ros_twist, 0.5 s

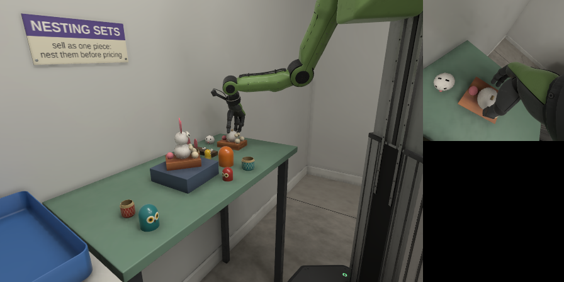R 426 -372 74, 16 21 -96, -51 -82 -26, 65, tips 15 6 125, 24 86 125, 6 86 125, -10 40 66. Base. Camera 477 758 376, 5 -95 -29, -100 -3 -5

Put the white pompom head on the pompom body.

twist: {linear: {x: -0.069, y: -0.179, z: 0.025}, angular: {x: -0.29, y: 0.07, z: 0.43}}
gripper: {position: 0.065}
thumb: {thumb_x: 0.000, thumb_y: 0.000, thumb_z: 0.000}
index: {index_x: 0.000, index_y: 0.000, index_z: 0.000}
middle: {middle_x: 0.000, middle_y: 0.000, middle_z: 0.000}
ring: {ring_x: 0.000, ring_y: 0.000, ring_z: 0.000}
cmd_vel: {linear: {x: 0.000, y: 0.000}, angular: {z: 0.000}}
